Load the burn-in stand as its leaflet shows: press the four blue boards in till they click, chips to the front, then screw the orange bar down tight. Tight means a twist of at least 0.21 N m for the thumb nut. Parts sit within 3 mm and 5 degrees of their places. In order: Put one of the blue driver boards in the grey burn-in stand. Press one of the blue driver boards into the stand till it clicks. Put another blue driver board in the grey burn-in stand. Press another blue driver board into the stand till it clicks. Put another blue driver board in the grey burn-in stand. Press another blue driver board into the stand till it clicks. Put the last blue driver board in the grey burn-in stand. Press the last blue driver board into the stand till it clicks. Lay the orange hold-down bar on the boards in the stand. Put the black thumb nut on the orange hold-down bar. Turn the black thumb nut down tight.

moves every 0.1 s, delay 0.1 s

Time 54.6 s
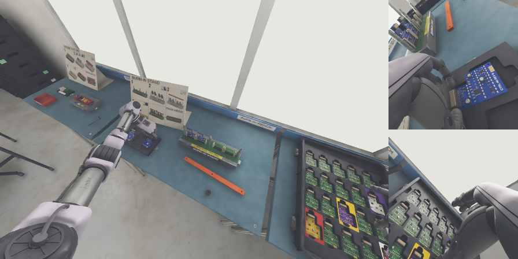C553 R653624267534593515540472587096t515488623i526605624m505606625r484606622l460602603e592634183 L429683371502600499405502531021t515479608i523428610m505457573r489460565l473462558e413620305

hold
Lt500497500i500504500
Lt500495500i499506500
Lt500496500
Lt500501500i500501499
Lt501492497i499510495m500500499r500500499l500500499
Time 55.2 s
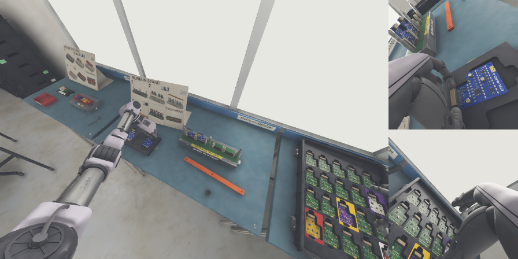C553 R653625267534593515540472587096t515488623i526605624m505606625r484606622l460602603e592634183 L429683371502600499405502531018t515477609i523431611m505457574r489460566l473463559e413620305

Lt502483493i499517490m500500497r500500497l500500497
Lt503476490i498522487
Lt503477491i499521488m500500497r500500497l500500498
L500500500t503477490i498522488m500500497r500500497l500500498
L500498500m500500497l500500498
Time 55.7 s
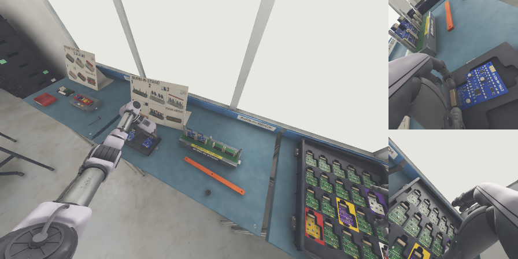C553 R653625267534593515540472587096t515488623i526605624m505606625r484606622l460602603e592634183 L429683372502600499405502531018t515477609i523432610m505457571r489460563l473462556e413620305

L500496500t503477491m500500497r500500497l500500498
L500492500t503478491i499521489m500500497l500499498
L500487500m500500497r500499497l500499498
L500480500i499520490m500500497l500499498
L505477499502500499500t503479491i499519490m500499498
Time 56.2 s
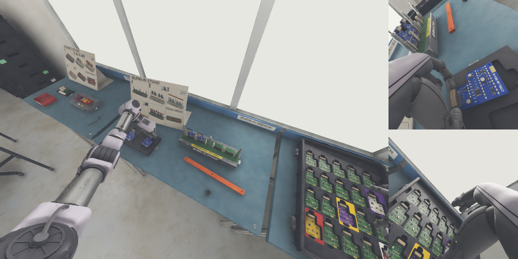C553 R653624267534593515540472587096t515488623i526605624m505606625r484606622l460602603e592634183 L429679372502600499405502531018t515477609i523432610m505457566r489460558l473462553e411620304

L514475496505500497500m500499498r500499499l500499499
L528480491509500495500t502480491m500499499
L540486487513499493500t502480492i498518491m500499499r500499499l500499499
L549491484516500491500r500499499
L554492483518500489500
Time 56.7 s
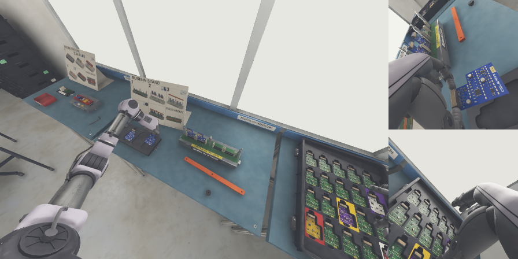C553 R653625267533593515540472587096t515488623i526605624m505606625r484606622l460602603e592634183 L437669370506599509405503531018t515477609i523432610m505455563r488458557l472461551e400623296

L556492483519500489500
L555492483518500489500
L552493484518500489500t503481492i499517491
L548492485519500489500
L539490487519500490500
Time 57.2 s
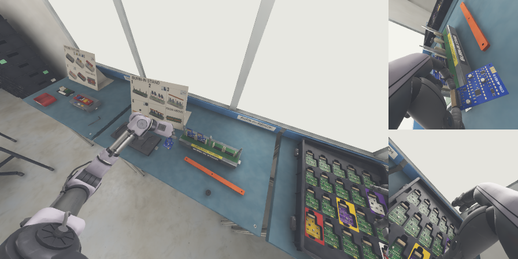C553 R653624267534593515540472587096t515488623i526605624m505606625r484606622l460602603e592634183 L468664362523588542406509533018t515477609i523432610m505455563r488457556l472460551e396632283

L531487488519499490500
L523486489519499490500
L518487490518500490500
L517487491518500491500
L518486491519500491500
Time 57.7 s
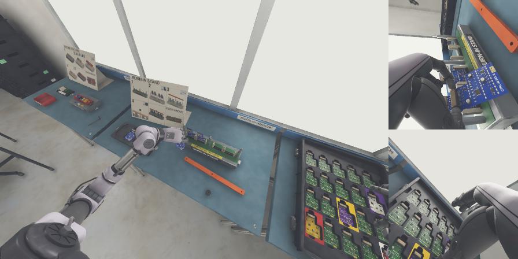C553 R653625267534593515540472587096t515488623i526605624m505606625r484606622l460602603e592634183 L483657357536565567408514536018t515477609i523432610m505455563r488457556l472460551e398641270

L518486491519500490500
L518486491518500490500
L517486492518500491500
L518486492518500491500
L518487492518500491500
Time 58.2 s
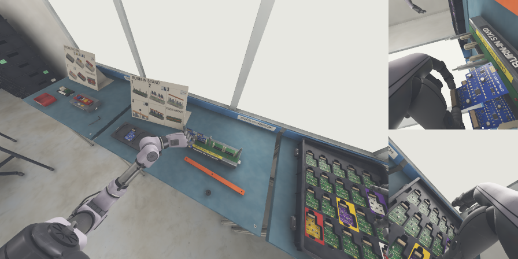C553 R653625267534593515540472587096t515488623i526605624m505606625r484606622l460602603e592634183 L493648353543533584410516540018t515477609i523432610m505455563r488457556l472460551e404648259

L517487492517500491500
L514489493514500492500
L510492495511500494500
L506496498507500497500
L502498499
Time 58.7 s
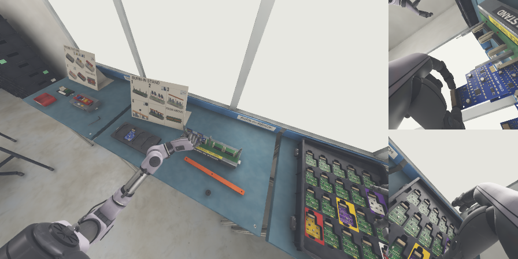C553 R653624267534593515540472587096t515488623i526605624m505606625r484606622l460602603e592634183 L500642350545505589412517544018t515477609i523432610m505455563r488457556l472460551e410652253

hold
hold
hold
B500496500
B501484500
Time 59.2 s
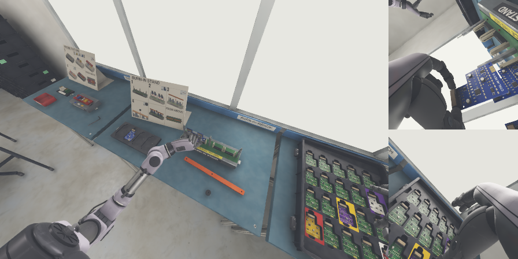C553 R653625267534593515540472587096t515488623i526605624m505606625r484606622l460602603e592634183 L501641350545501589412516545018t515477609i523432610m505455563r488457556l472460551e410652252

B503468501
B505454501
B506446501
B505446501
B504455501
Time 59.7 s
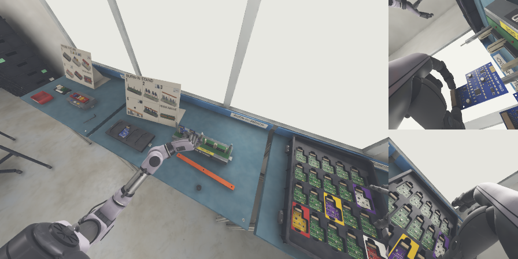C553 R653625267534593515540472587096t515488623i526605624m505606625r484606622l460602603e595634182 L501641350546501589412516545018t515477609i523432610m505455563r488457556l472460551e413652251

B502471501
L497499502500500500500 B501487501
hold
hold
hold
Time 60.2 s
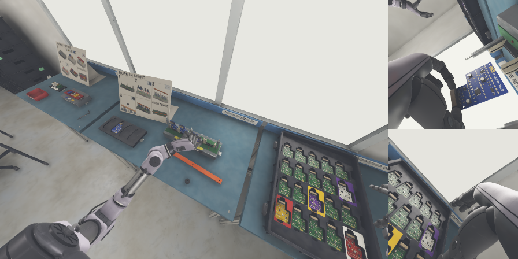C553 R653624267534593515540472587096t515488623i526605624m505606625r484606622l460602603e592634184 L501641350545501589412517545018t515477609i523432610m505455563r488457556l472460551e410652253

hold
hold
hold
L502500505
L506500510500500499500
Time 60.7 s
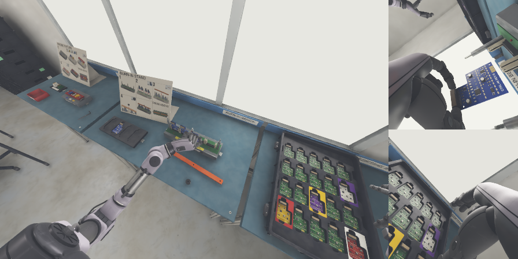C553 R653625267534593515540472587096t515488623i526605624m505606625r484606622l460602603e592634183 L501641350546501589412516545018t515477609i523432610m505455563r488457556l472460551e411652253

L510500517
L512500521500500499500
L511501521500500499500
L509502517499500499500
L506504510499500499500
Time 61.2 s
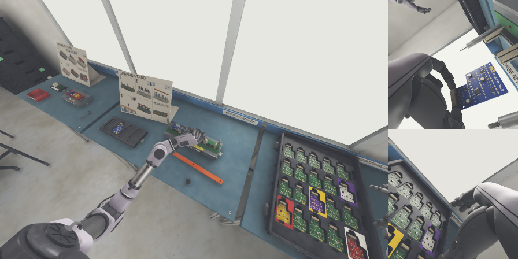C553 R653624267534593515540472587096t515488623i526605624m505606625r484606622l460602603e592634183 L505641357546500589412517545018t515477609i523432610m505455563r488457556l472460551e417653259

L502505504
L500504501
hold
hold
hold
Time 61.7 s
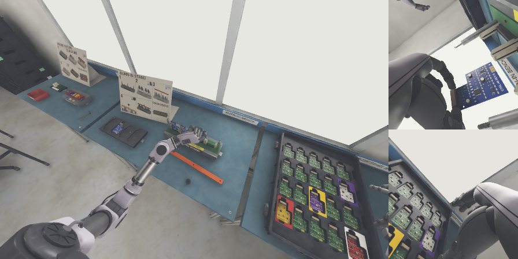C553 R653625267534593515540472587096t515488623i526605624m505606625r484606622l460602603e592634183 L507643361546500589413519545018t515477609i523432610m505455563r488457556l472460551e420653261

L500501500
L500502500
L500503500
L500504500500501500500
L500505500
L500505500
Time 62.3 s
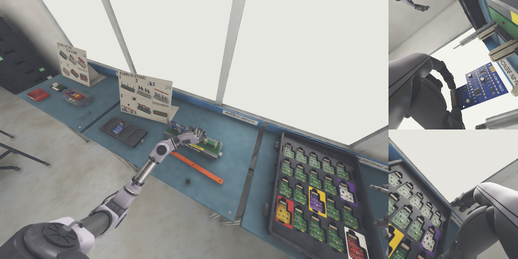C553 R653624267534593515540472587096t515488623i526605624m505606625r484606622l460602603e592634183 L507644361546500589413519545018t515477609i523432610m505455563r488457556l472460551e419653261

L500505500
L500504500
L500502500
hold
hold
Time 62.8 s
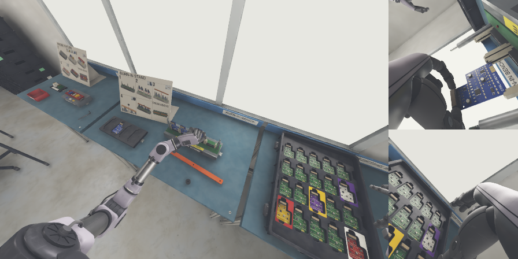C553 R653625267534593515540472587096t515488623i526605624m505606625r484606622l460602603e592634183 L507646361546500589413519545018t515477609i523432610m505455563r488457556l472460551e419653261

L500506500
L500512500
L500516500
L500517500
L500514500
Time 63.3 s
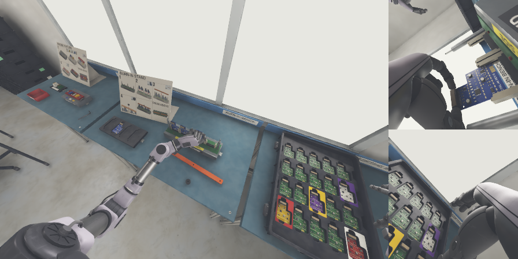C553 R653625267534593515540472587096t515488623i526605624m505606625r484606622l460602603e592634183 L507651361546500589413519545018t515477609i523432610m505455563r488457556l472460551e419653261

L500510500
L500505501
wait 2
Lt502486494i499513494
Lt501495498i500505498
Lt500501500i500499500
hold
Lt500502500i500499500
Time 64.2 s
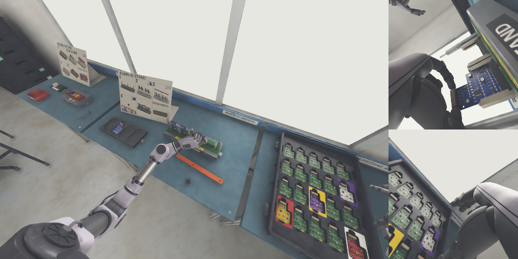C553 R653625267534593515540472587096t515488623i526605624m505606625r484606622l460602603e592634183 L507654361546500589413519545018t515477609i523431610m505455563r488457556l472460551e419653261

L500500500501500500500i500498500
Lt500503500i500498500
Lt500503500
L500499501t500503500i500499500
L500494501
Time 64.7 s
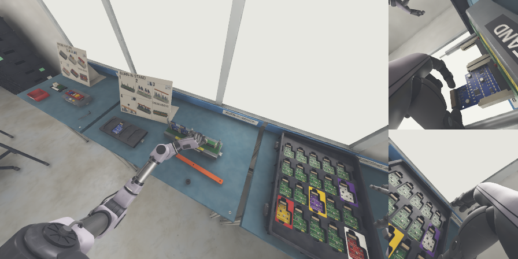C553 R653624267534593515540472587096t515488623i526605624m505606625r484606622l460602603e592634183 L507654360546500589413519545022t514480609i523429610m505455563r488457556l472460551e419653261

L500490501499499501500
L499489502498496505500t500501501
L497491502497491508500
L494492503496487511500
L493494502496485511500t500498500i500499500m500501505r500501504l500501503
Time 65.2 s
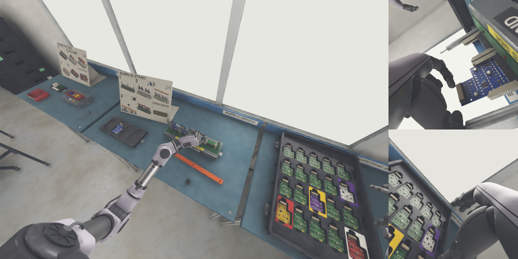C553 R653624267534593515540472587096t515488623i526605624m505606625r484606622l460602603e592634183 L506650361539506592408513538024t515481609i523429610m505455563r488457556l472460551e423654258

L494498502497487509500t501498499i500500499m500501506r500501505l500501504
L496503502498491506500m500500506r500501506l500501504
L497508501499495504500m500500506r500501505l500501505
L498511500t500499500m500501505r500501505l500501504
L499513499l500501503
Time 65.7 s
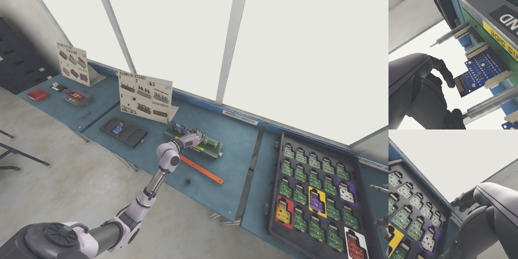C553 R653624267534593515540472587096t515488623i526605624m505606625r484606622l460602603e592634183 L503651362523513596403503523021t516479608i523429609m505456571r489459563l473462557e434657250

L500515499i500499501
hold
L499514499
Li500497503
hold
L499513499499500503500t500502500i500495504
L499510499i501494504
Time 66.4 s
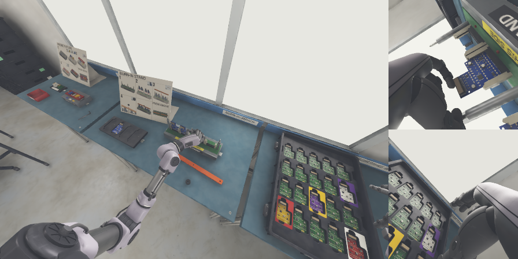C553 R653625267534593515540472587096t515488623i526605624m505606625r484606622l460602603e592634183 L503651362523513597403505522020t515479609i523430608m505457573r489460566l473463559e434657249

L499506499
L497498495i501493503
L495489491
L491483485499500502500
L487483481497500502500i500502499
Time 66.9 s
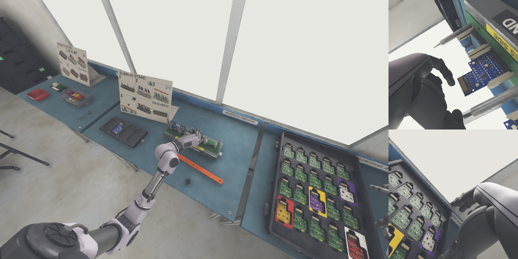C553 R653624267534593515540472587096t515488623i526605624m505606625r484606622l460602603e592634183 L502649360523514596403503522025t515480609i524424612m505457573r489460566l473463559e434657249

L482491484492500502500i500504498m500500501
L481498490488501503500l500500501
L480504498484501505500
L480507502482501505500
L481509504481501505500
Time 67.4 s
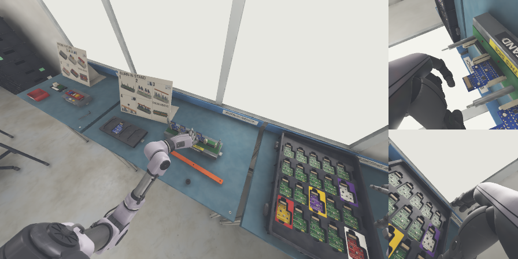C553 R653624267534593515540472587096t515488623i526605624m505606625r484606622l460602603e592634183 L493646354522531592403502523023t515481609i523427610m505457574r489460566l473463560e423656249

L481510503481502505500
L480510504481502506500
L480509504481501506500
L481509504480501505500
L481510504481502505500
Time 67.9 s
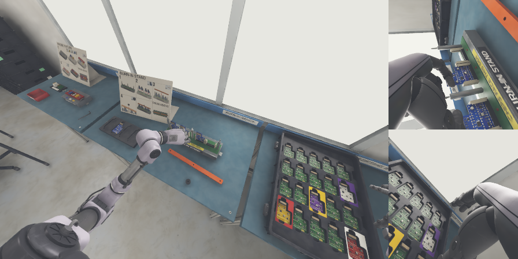C553 R653624267534593515540472587096t515488623i526605624m505606625r484606622l460602603e592634183 L483652355520561576403501525023t515481609i523427610m505457574r489460566l473463560e407648264

L479511506481502505500
L476511507481501505500
L470512509481501505500
L463514511481502506500
L455515515481502506500
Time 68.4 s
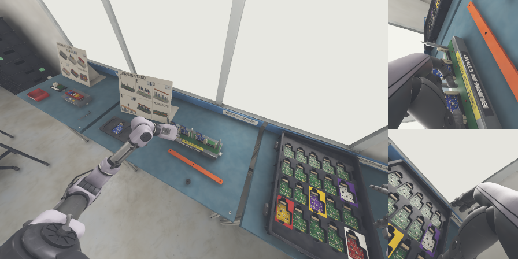C553 R653624267534593515540472587096t515488623i526605624m505606625r484606622l460602603e592634183 L469660357514587548404501527023t515481609i523427610m505457574r489460566l473463560e395636277

L452516517481501505500
L450517517481501505500
L451517517481501505500
L453516516482501505500
L458515515483501505500
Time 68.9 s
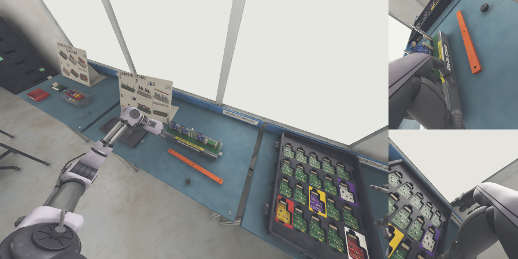C553 R653624267534593515540472587096t515488623i526605624m505606625r484606622l460602603e592634183 L444669364507598516404503529023t515481609i523427610m505457574r489460566l473463560e393624289

L469512510487501505500
L480509506491501504500
L490505503
hold
hold
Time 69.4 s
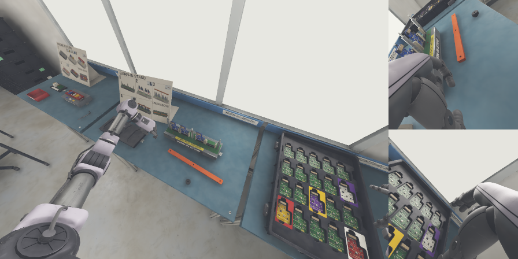C553 R653624267534593515540472587096t515488623i526605624m505606625r484606622l460602603e592634183 L431673368503600499404503529023t515481609i523427610m505457574r489460566l473463560e403622299

hold
hold
B500501500
B499507500
B499517500
B498530500
